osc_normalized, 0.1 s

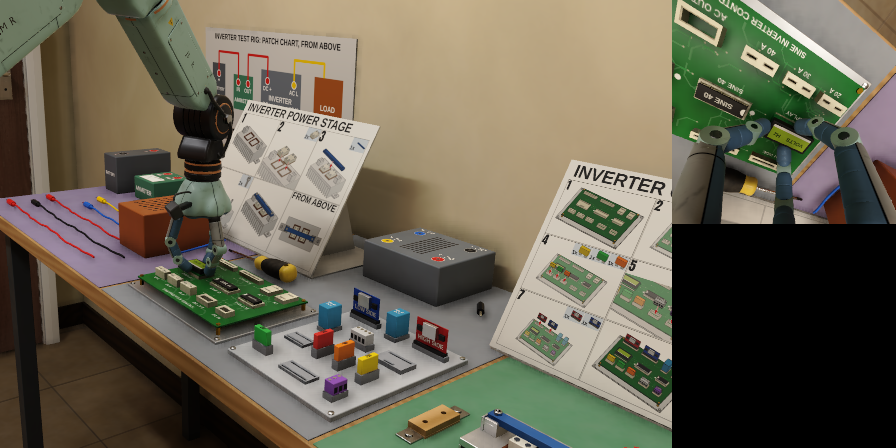R 487 239 40, -2 2 -100, 0 100 2, 30, tips 0 -25 146, 19 11 146, -18 10 146. Base. Camera -107 -766 451, 64 72 -28, 75 -65 5

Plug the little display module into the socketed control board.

[0.001, 0.000, -0.017, 0.000, 0.000, 0.000, 0.79, 0.000, 0.000, 0.000, 0.000, 0.000, 0.000, 0.000, 0.000, 0.000, 0.000, 0.000, 0.000]
